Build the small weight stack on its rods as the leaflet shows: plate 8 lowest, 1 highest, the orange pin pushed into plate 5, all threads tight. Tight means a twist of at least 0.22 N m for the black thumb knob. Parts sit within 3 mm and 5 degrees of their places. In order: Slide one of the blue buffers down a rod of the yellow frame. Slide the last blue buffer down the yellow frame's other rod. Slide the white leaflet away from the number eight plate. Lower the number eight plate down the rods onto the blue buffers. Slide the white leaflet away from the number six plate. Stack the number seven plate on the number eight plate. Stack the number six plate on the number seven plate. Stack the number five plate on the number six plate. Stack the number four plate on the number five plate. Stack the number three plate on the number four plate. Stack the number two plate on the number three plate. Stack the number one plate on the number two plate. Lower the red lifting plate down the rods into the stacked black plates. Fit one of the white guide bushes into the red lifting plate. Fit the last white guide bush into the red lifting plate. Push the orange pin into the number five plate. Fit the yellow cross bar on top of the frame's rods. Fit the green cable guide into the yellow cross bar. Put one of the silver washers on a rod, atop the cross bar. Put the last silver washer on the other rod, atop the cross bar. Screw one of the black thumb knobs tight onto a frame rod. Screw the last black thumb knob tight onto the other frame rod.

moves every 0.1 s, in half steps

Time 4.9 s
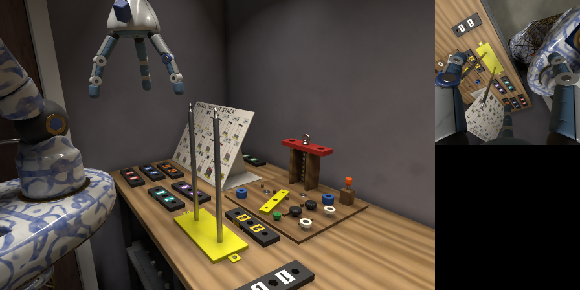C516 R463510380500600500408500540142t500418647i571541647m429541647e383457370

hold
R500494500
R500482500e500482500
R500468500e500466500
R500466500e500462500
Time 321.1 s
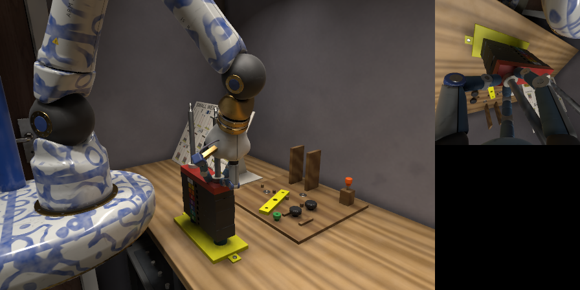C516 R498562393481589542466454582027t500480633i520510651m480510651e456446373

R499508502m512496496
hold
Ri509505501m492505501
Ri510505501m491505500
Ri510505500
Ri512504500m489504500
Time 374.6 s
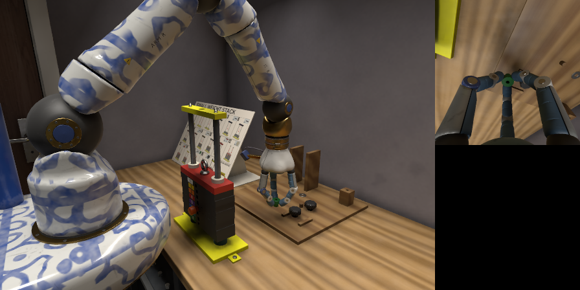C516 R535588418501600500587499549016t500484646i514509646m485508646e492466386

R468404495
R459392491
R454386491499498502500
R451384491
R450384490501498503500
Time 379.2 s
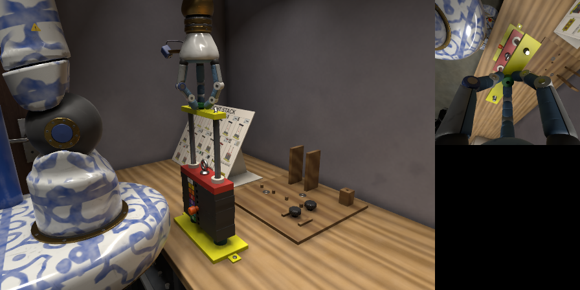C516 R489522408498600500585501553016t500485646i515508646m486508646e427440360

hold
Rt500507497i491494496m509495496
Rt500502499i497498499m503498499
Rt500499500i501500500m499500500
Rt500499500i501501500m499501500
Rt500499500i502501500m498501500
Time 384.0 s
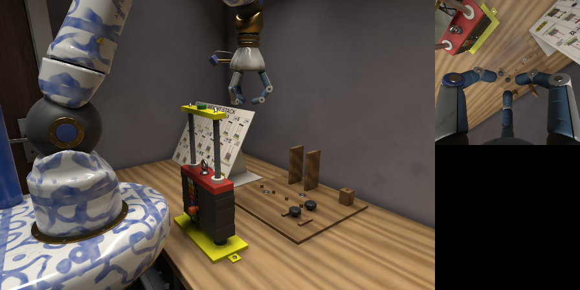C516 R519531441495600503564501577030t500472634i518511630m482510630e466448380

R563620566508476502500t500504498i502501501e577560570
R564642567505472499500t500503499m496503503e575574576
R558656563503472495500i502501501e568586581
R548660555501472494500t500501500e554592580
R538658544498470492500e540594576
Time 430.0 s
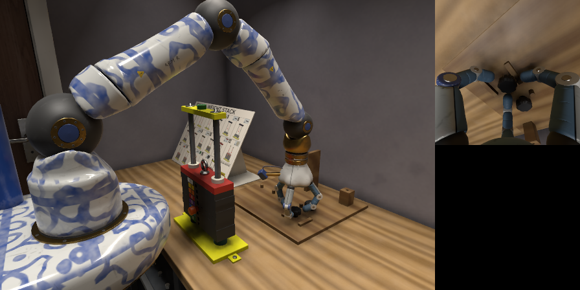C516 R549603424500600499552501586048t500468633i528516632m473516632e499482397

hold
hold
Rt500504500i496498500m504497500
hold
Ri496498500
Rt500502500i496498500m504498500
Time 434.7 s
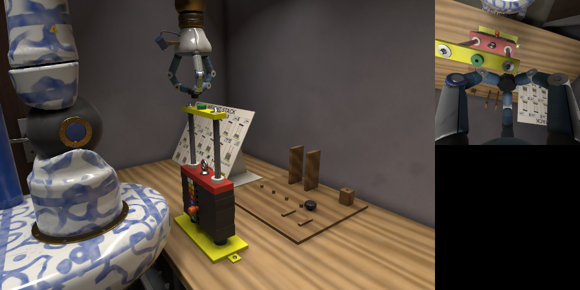C516 R484518423500600499471501596028t500477632i519511631m481511632e434440361

R483510485
R483512485503498499500
R489512491
R496510495500502500500
R500508500500508500500
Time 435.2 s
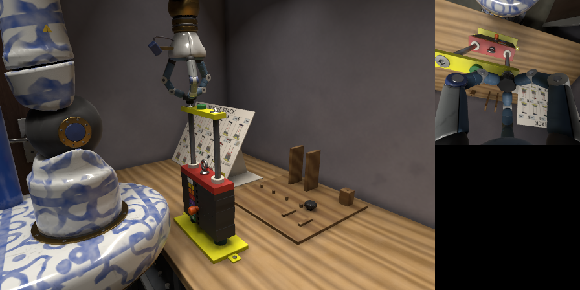C516 R481521420500600501471500596028t500478631i519511631m481511632e431440358

R498508499499518502500i485491490m516491489
R498506499499534502500
R498506499499550502500
R499506497500572500500
R499506497500588500500
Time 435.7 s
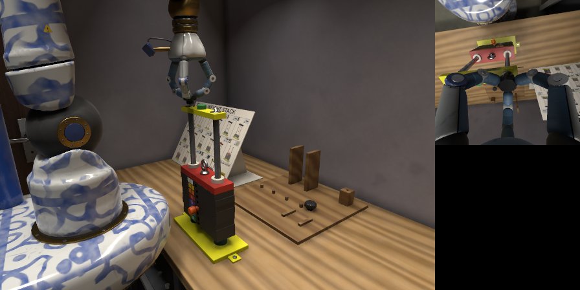C516 R481521420501600500517500599028t500478631i519511631m481512632e431440359

R499506497502604501500
R499506497502614501500
R499506497499620502500t500510495i484490489m516489488
R499506497499620502500
R499506497500620500500
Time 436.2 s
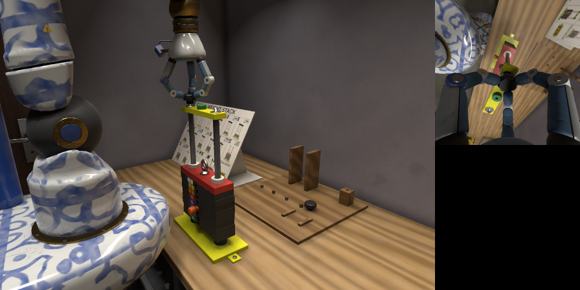C516 R481521420500600500594500535028t500478631i519511631m482512632e430440360

R497506498500622500500
R497506498500622500500
R497506498500620500500
R497506498500622500500
R497506498500620500500
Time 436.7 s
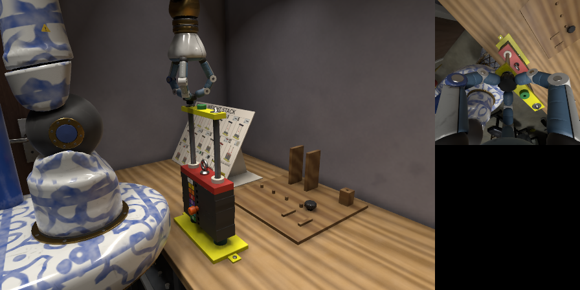C516 R481521420500600500573500431028t500478631i520511631m482512632e429440360

R497506498500622500500
R497506498500622500500
R498502499499620502500i483492488m515489488
R498500499499612502500
R498496499500570500500
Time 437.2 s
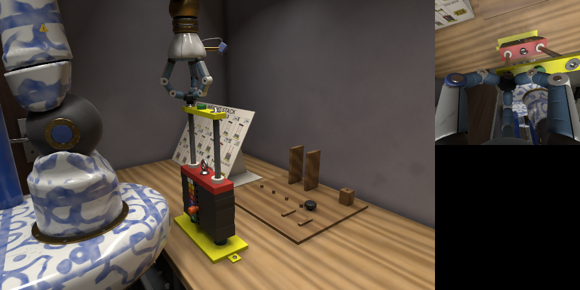C516 R481521420500600500477500403028t500477631i519510631m482511632e427440362

R498492499500526500500
hold
hold
R497496501498496499500t500508496i487494492m511492492
R497500501500490500500t500503499i495498498m504497498
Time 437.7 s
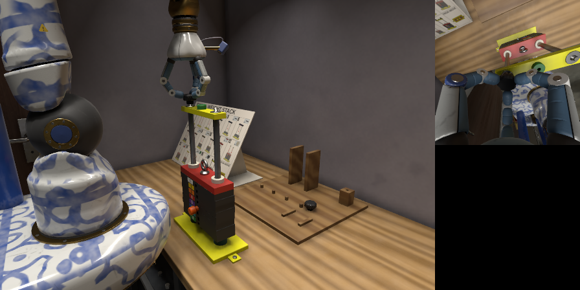C516 R481521420500600500474500403028t500477632i519511632m482511632e427440362

R498502499500480500500t500499500i501500500m500501500
R500506500500466500500t500498500m499501500
R499510502500444500500t500498500i502501500m498501500
R500510500500422500500t500497500i503501500m498502500
R500506500498402499500m498502500
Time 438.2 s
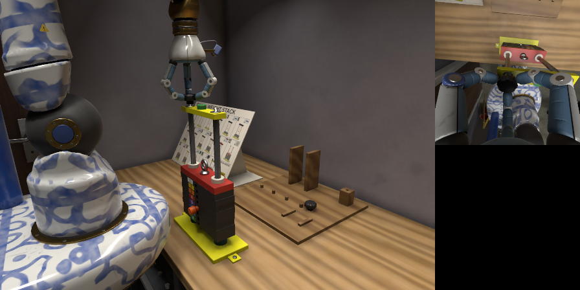C516 R481522420500600500523500403034t500474632i522512632m480512632e428440361

R500502500498388499500
R500500500500386500500m499500500
R500500500500384500500
R500500500500382500500
R500500500500384500500
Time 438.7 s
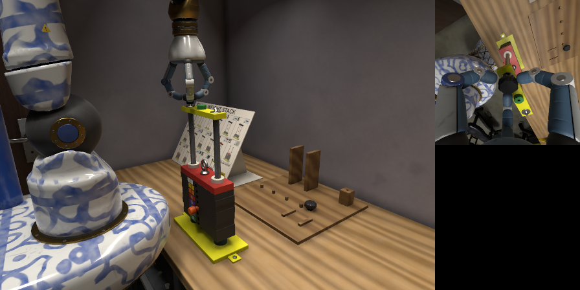C516 R481522420500600500597500474036t500473632i523512632m478513632e430440360

R500500500500384500500
R500500500500384500500
R500500500500384500500i500501500m499501500
R500500500500382500500
R501500498499384497500
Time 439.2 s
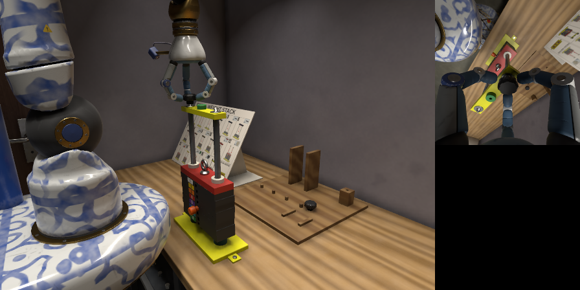C516 R481522420500600500569500573037t500473632i523513632m478514632e431440359

R501500498499384497500t500500501i500501501
R500498500500382500500
R502498501500384500500i501500501
R500500500500382500500
R497500501498382499500m499500501
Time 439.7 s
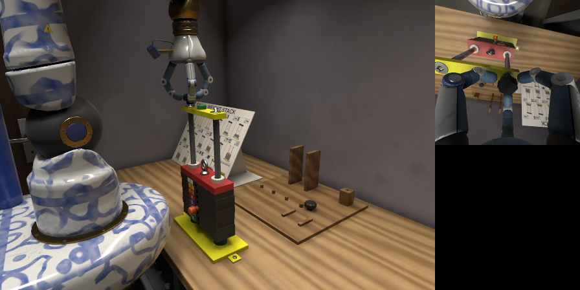C516 R481522420500600501478499598038t500473633i523513633m477514632e432440358

R500500500498384499500
R502500501500384500500
R500500500500382500500
R500500500501384498500
R500500500501384498500
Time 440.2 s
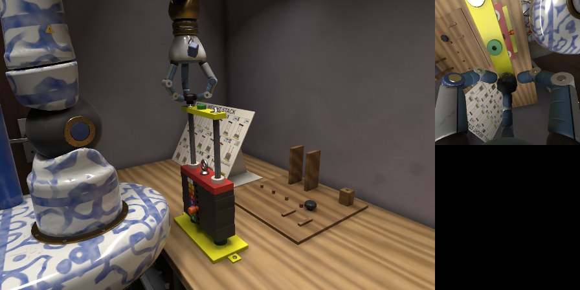C516 R481522420500600500401500516038t500473633i523513633m477514633e433440358

R500500500498392499500
R500500500498430499500
R500500500500474500500
hold
hold
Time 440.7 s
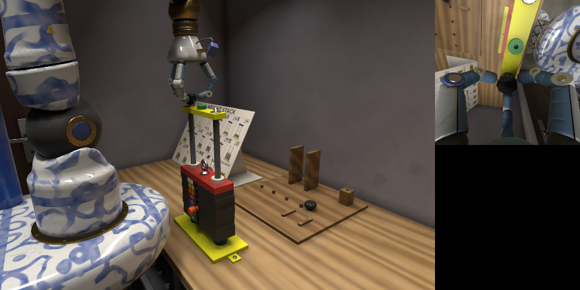C516 R481522420500600500403500474038t500473633i523513633m477514633e433440357

R500498500500502500500t500503500i497499500m503498500
R500498500500504500500t500505500i495498500m505497500
R501500498500508500500t500505500
R500500500500516500500t500499500i496498500m505497500
R500500500500532500500t500501498i496498497m504497497
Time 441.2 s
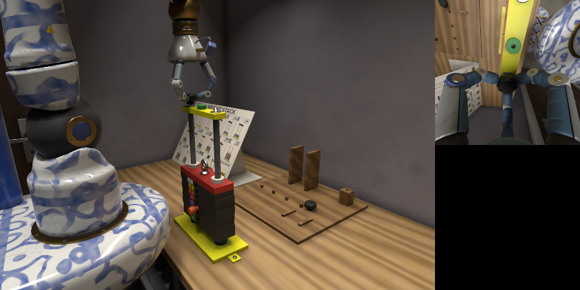C516 R481522420500600500401500484031t500475633i520511633m481511634e433440357

R500500500500550500500t500508495i489494492m511493492
R501500498500570500500t500514492i482490487m517489486
R501500498500586500500t500515492i481490486m519488485
R501498498500600500500i482490487
R501498498502610501500
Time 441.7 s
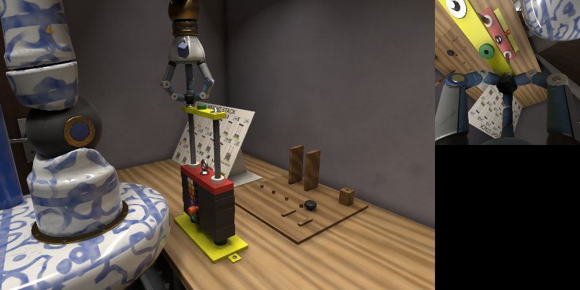C516 R481523421500600500417500556027t500478631i518511631m482511632e433440358

R501498498502614501500m518488486
R501498498500612500500
R499498497499612502500
R499498497502612501500
R499498497502614501500
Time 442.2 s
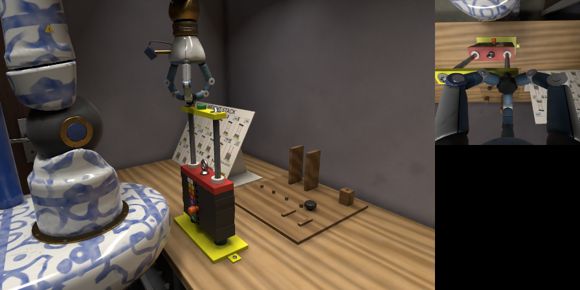C516 R481523421501600500507500600027t500478631i518511631m482511632e432440358

R499498497502612501500
R499498497500614500500
R498498499500614500500
R498498499502614501500
R498498499502612501500
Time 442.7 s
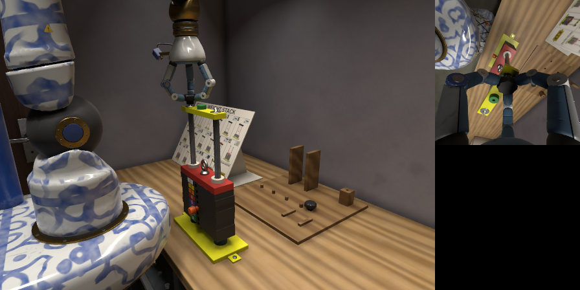C516 R481523421500600500590500543027t500478631i518511631m482512632e431440359

R498498499502612501500
R498498499500612500500
R498498499500614500500
R498498499500612500500
R498498499500612500500
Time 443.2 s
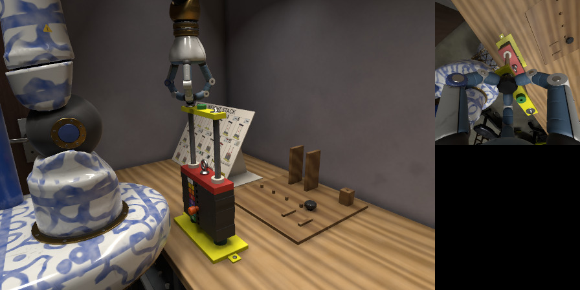C516 R481523420500600500583500444027t500478631i518511631m482511632e430440360

R498498499500612500500
R498498499501614498500
R498498499501614498500
R497498501500614500500
R497498501502606501500
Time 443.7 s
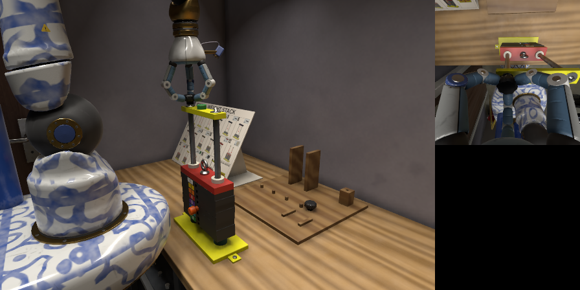C516 R481523420500600500503500400027t500478631i519511631m482511632e429440361

R498498499500566500500t500512493m517486486
R500498500500524500500
hold
hold
R499498502500496500500t500507496i490494494m510493494
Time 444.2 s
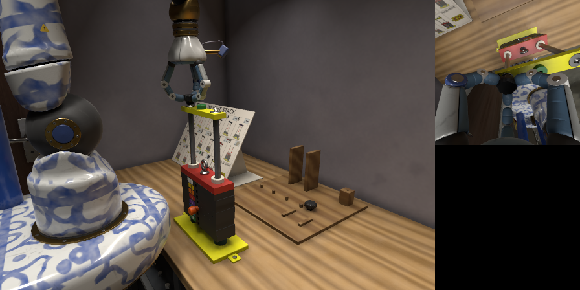C516 R481523420500600500474500403027t500477632i518511631m482511632e428440361

R499498502500490500500t500501500i499500500m501500500
R499498502500478500500t500499500i501500500m500501500
R499500502498464499500t500499500i501500500m499501500
R500500500498444499500t500498499i501500499m499500499
R500500500500424500500t500497499i501500499m498501499
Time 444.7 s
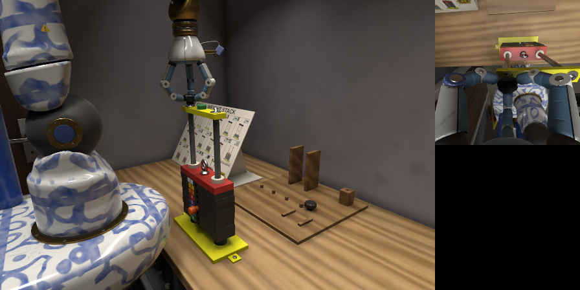C516 R481523420500600500509500400033t500475632i521513632m480512632e429440361

R500500500500404500500i501500499
R500500500500390500500t500499500
R500500500500386500500
R500500500500384500500
R500498500500384500500
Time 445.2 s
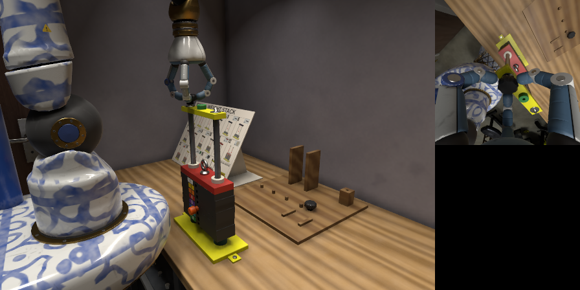C516 R481523420500600500590500456035t500473631i522513631m478513632e430440360

R500498500500382500500
R500500500500384500500
R501500498500382500500
R501500498501382498500i501500500m499500500
R500500500501382498500
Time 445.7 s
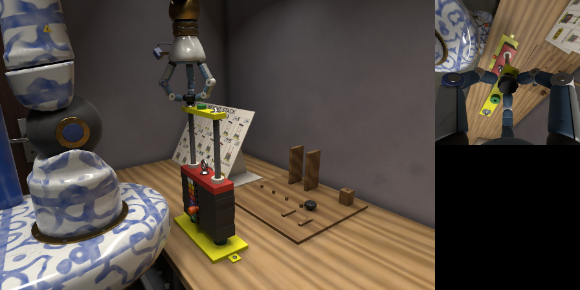C516 R481523420500600501581499559036t500473631i522513631m478513632e431440359

R500500500498384499500
R500500500498384499500t500500501i500501501m499500501
R500500500500384500500i501501501
R500498500500384500500
R500498500500382500500
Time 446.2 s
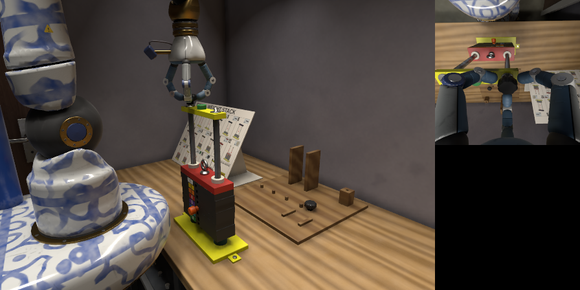C516 R481522420500600500486500599038t500473632i523513632m477513633e432440358

R500500500498382499500
R500500500499382497500
R500500500500384500500
R500500500500384500500
R500500500500384500500
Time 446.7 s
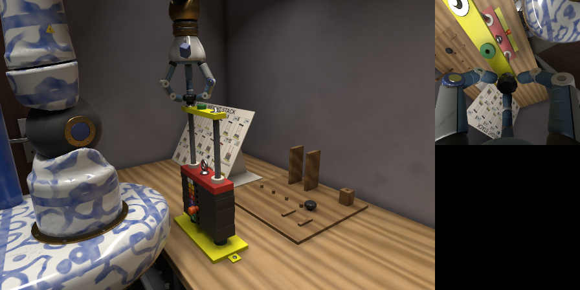C516 R481523420500600500406500534038t500473632i523513632m477513633e433440358

R500500500501384498500
R500500500501390498500
R500500500498432499500
hold
R500500500500496500500
